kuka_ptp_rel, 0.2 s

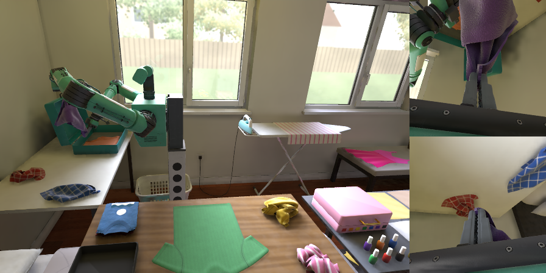R joints 109 43 -113 131 -120 56 -110, 520 -94 1033, 50 30 -82, -50 86 1, 2. L joints 135 39 -107 103 136 -46 -14, 553 22 1344, 25 -72 -65, 94 33 0, 4. Torso joints 655. Base. Camera -72 1515 1646, -15 -92 -37, -99 15 4

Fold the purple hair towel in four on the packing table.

R: GRIP(0.2)
L: GRIP(6.0)
